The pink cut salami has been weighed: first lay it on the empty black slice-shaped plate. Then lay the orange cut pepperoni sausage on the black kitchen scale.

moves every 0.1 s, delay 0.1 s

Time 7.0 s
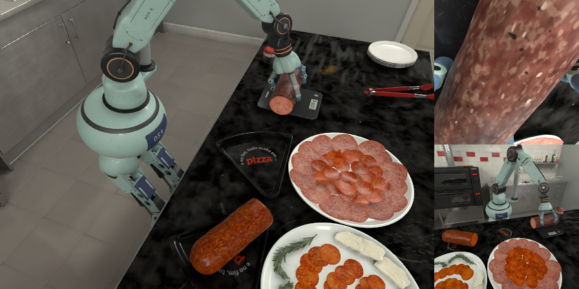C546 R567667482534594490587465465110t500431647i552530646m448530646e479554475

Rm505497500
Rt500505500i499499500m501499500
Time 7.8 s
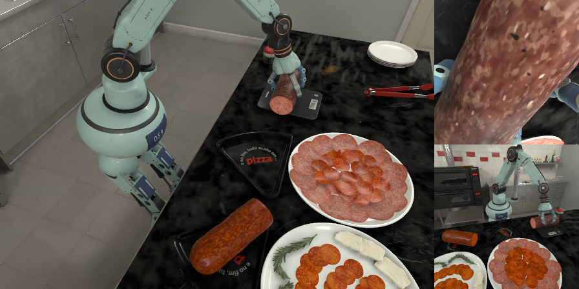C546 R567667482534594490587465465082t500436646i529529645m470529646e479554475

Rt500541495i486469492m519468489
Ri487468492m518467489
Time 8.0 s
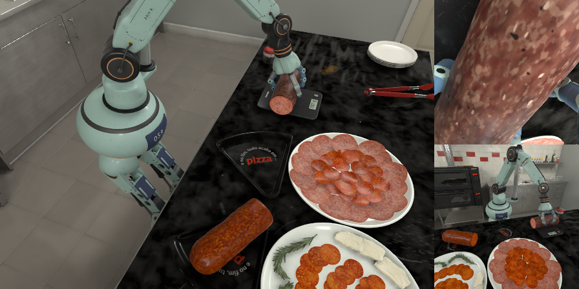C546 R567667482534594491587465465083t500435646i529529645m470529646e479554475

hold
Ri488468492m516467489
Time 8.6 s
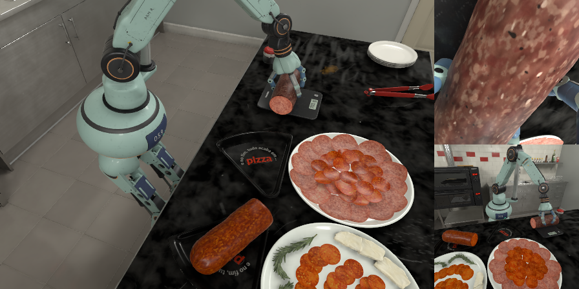C546 R568667482534593491587465465083t500433646i530527645m469527646e479554475

Ri494467493m512466490
R499496500i495466493m511466490
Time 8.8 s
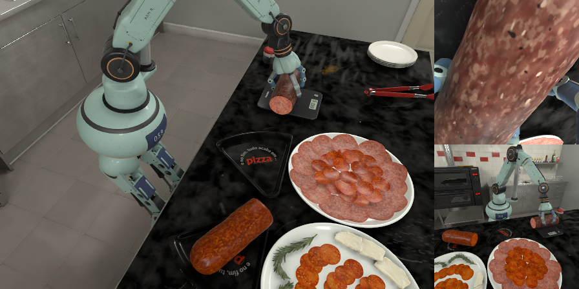C546 R568667482534593491587465465083t500433645i530527646m469526646e479554475

R499489500i496466493m510466490
R498479498
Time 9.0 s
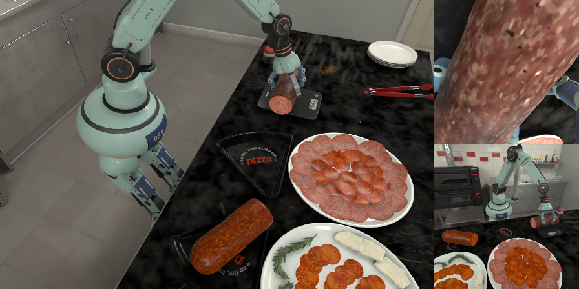C546 R567666482534593490587465465083t500431645i530525646m469525646e479554475

R495472489500498501500
R490467477500497501500
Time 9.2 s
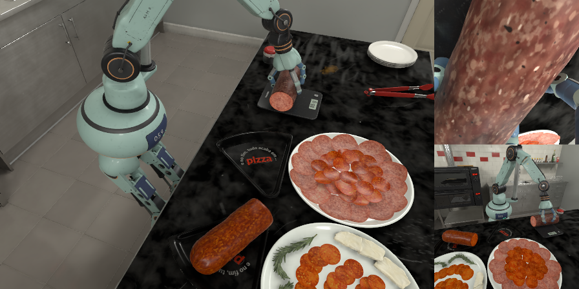C546 R567662481534593490587465466083t500430645i532524646m470525646e477553475

R484473464500495501500
R481481456500492501500
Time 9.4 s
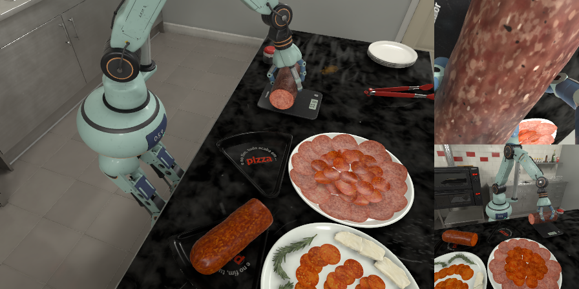C546 R565655475534593491588465468083t500430645i532524646m470525646e473550472

R479489451500490501500
R479492451501489501500
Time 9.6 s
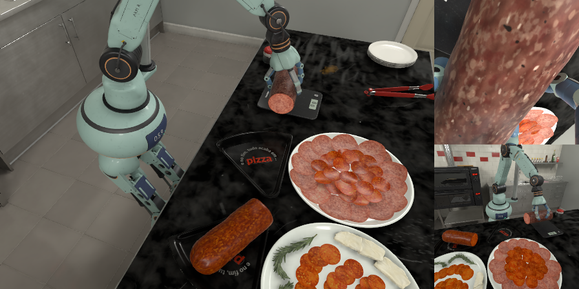C546 R561653464535594494590465475083t500430645i532524646m470525646e468547469

R479495451500489501500
R478495450500489501500
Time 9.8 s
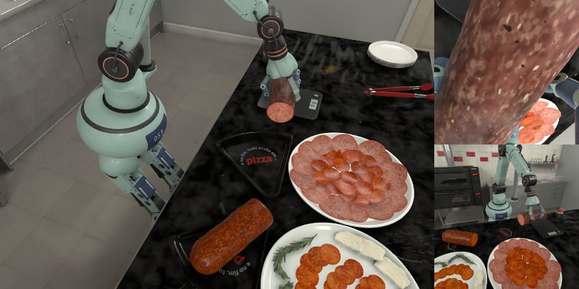C546 R556652453535594497592465482083t500430645i532524646m470525646e464545465

R478496451500488502500
R479496451499488502500
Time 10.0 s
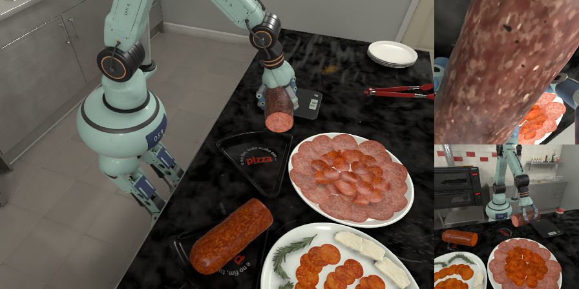C546 R552652442535594500593465490083t500430645i532524646m470525646e461544461

R479498451499489501500
R479500451500490501500
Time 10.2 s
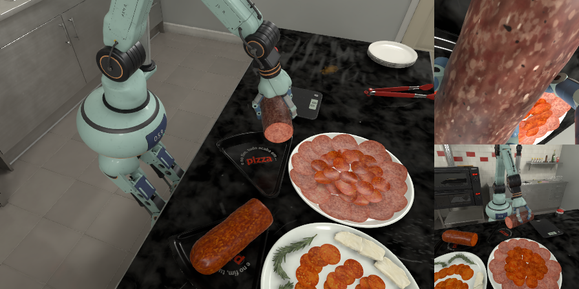C546 R547652431534594503594466499083t500430645i532524646m470525646e460544458

R479504452500491501500
R480509456499492502500
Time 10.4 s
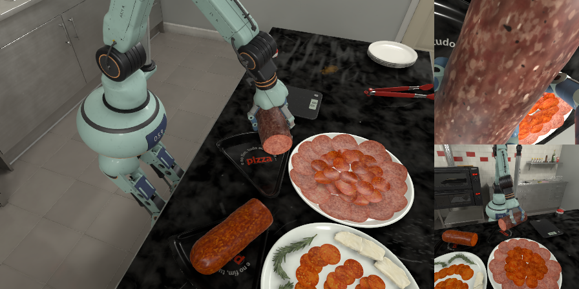C546 R543653421534594506594465505083t500430645i532524646m470525646e460545454

R483514463499494502500
R487517473
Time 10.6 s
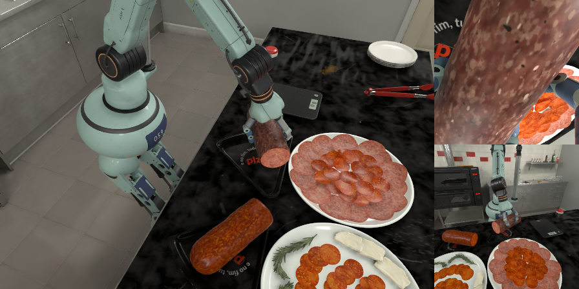C546 R539656411533594508593466511083t500430645i532524646m470525646e461546449

R491518484
R496514494
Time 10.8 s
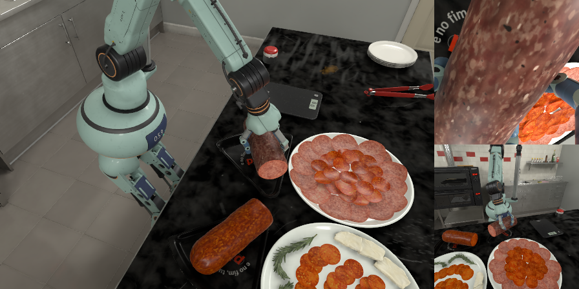C546 R537661406533594508593466512083t500430645i532524646m470525646e463548445

R498507499
hold
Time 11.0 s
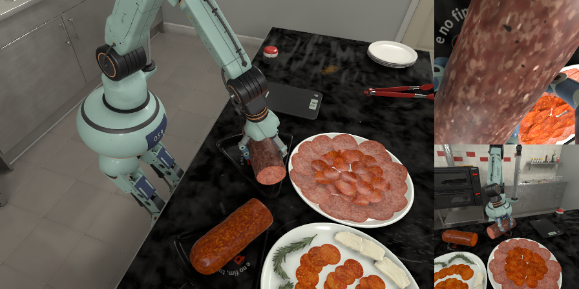C546 R537664405533594508593466512083t500430645i532524646m470525646e464550443

hold
hold
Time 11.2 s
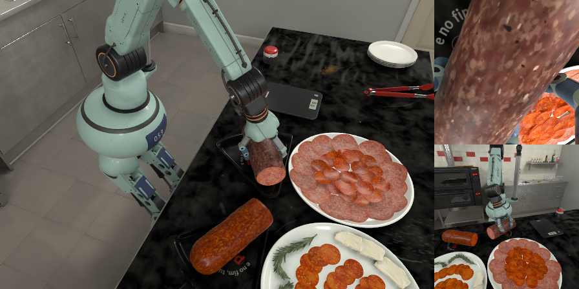C546 R537664405533594508593466512083t500430645i532524646m470525646e465550443

R499497500
hold
R499497500
R499498500
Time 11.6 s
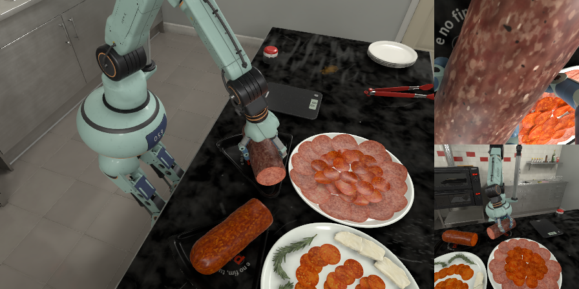C546 R537665405533594508593466512083t500430645i532524646m470525646e465550443

hold
hold
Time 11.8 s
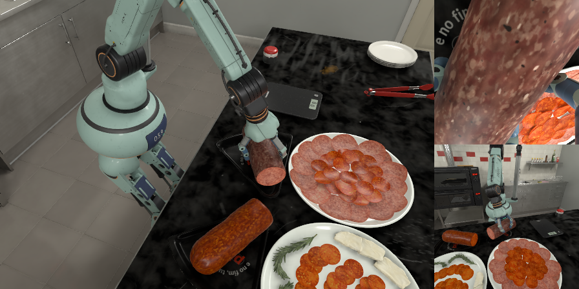C546 R537665405533594508593466512083t500430645i532524646m470525646e465550443

hold
R499497500
R499500501t500547496i495469492m509467490
R499502501
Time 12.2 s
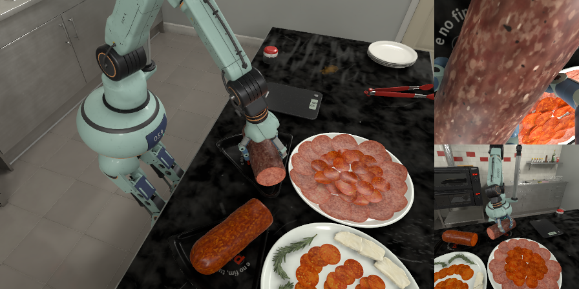C546 R537665405533594508593466512083t500430645i532524646m470525646e465550443

R499502501
R499502500
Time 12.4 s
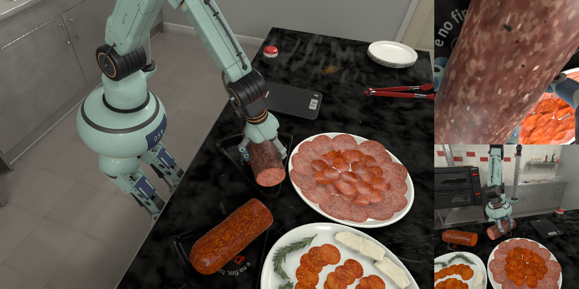C546 R537666405533594507593466512083t500430645i532524646m470525646e465551443

R498502500
R498502500
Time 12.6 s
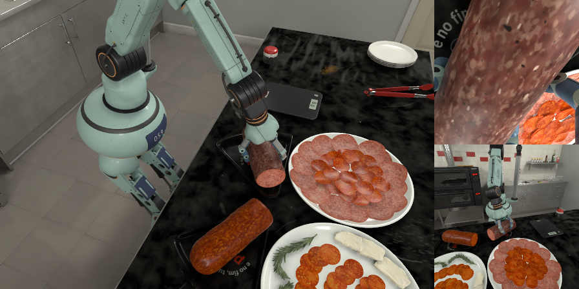C546 R537668405533594508593466512083t500430645i532524646m470525646e466551442

R499501501
R499501501
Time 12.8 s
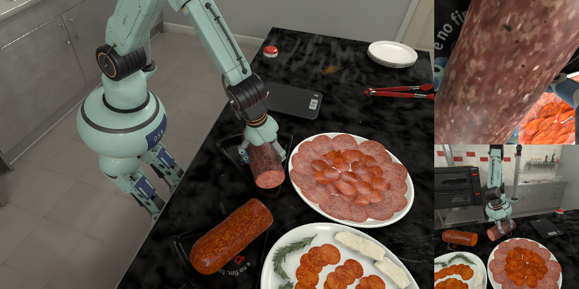C546 R537669405533594508593466512083t500430645i532524646m470525646e466552442

R499502500
R499503500
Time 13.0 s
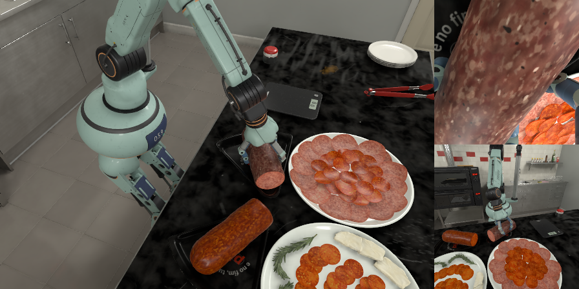C546 R537669405533594508593466512083t500430645i531524646m470525646e467552442

R499504500
R499496500
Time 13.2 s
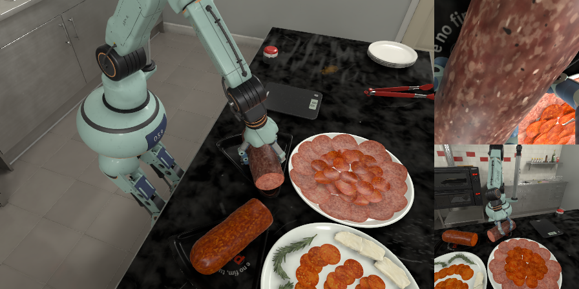C546 R537670405533594508593466512083t500430645i531524646m470524646e467552441

hold
hold
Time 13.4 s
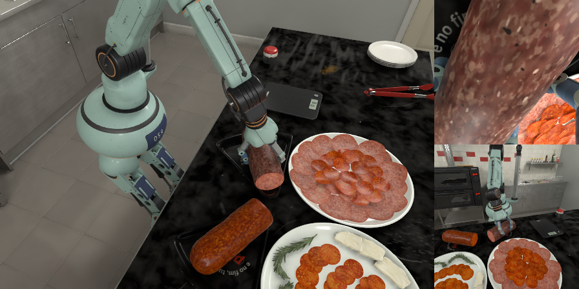C546 R536670405533594508594467512083t500430645i531524646m470524646e467552441

hold
hold
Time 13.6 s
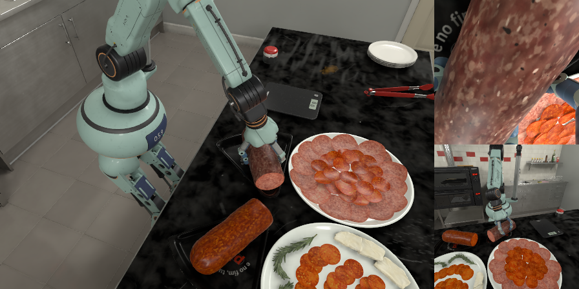C546 R537670405533594508593466512083t500430645i531524646m470524646e467552441

hold
R500501501500499500500t500525502i495486498m509485496
R499501501t500501500i499500500m500500501
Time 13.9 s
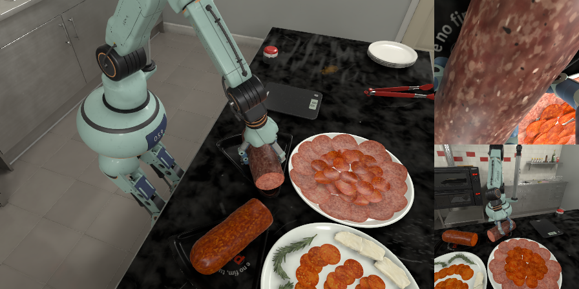C546 R537670405533594508593466512083t500430645i531524646m470524646e467552441

R499500500499500500500t500498500i502501500m498501500
Rt500496499i505501500m496501500
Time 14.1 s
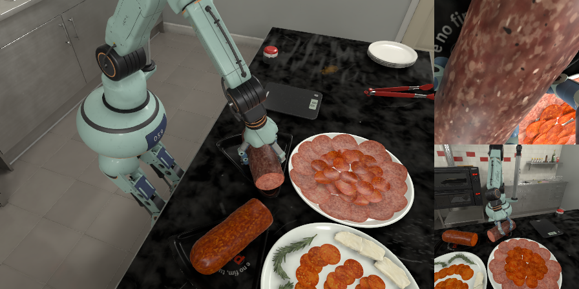C546 R536670405533594509593466512084t500429644i531525646m470525646e467552441

Rt500494500i517506500m484505499
Rt500486500i534515499m466515498
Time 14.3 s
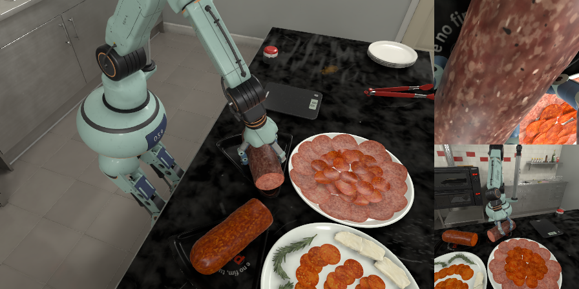C546 R537670405533594508593466512088t500427644i532526646m469527646e467552441

Rt500489502i539516498m459517497
Rt500496502i524509499m474510499
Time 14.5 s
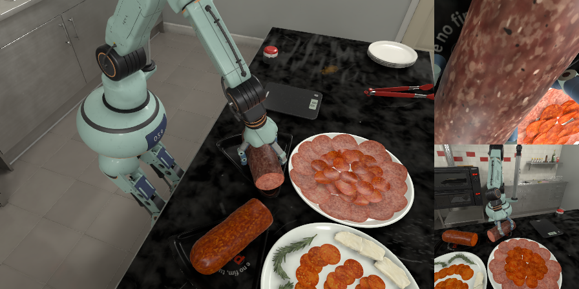C546 R536670405533594508593466512111t500421644i546531647m455531647e467552441

Ri508502500m491502500
Rt500505501
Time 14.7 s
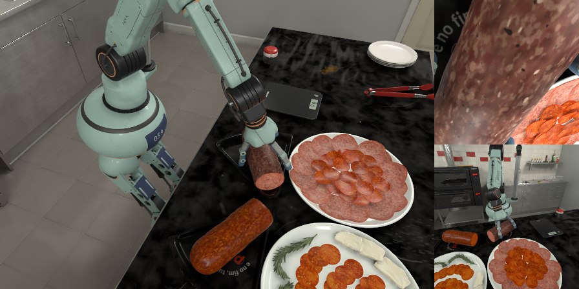C546 R536670405533594508593466512142t500414645i570541646m430542645e467552441

R498495500t500505500m503498501
R494487499t500504500i499499500
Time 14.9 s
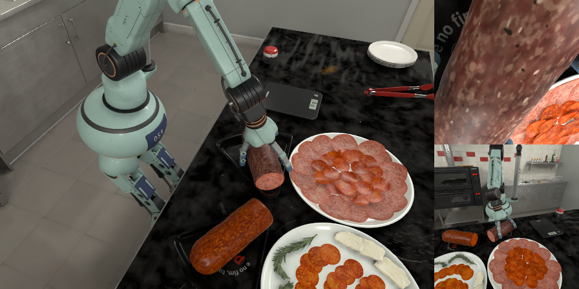C546 R536670405533594508593466512142t500417646i569540646m430541646e467552441

R490477498
R487468497
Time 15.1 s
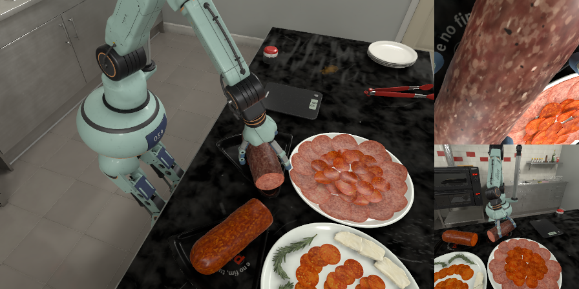C546 R535667405533594508593466512142t500420646i569540647m432540647e465551442

R483463493500503500500
R479460486500508500500
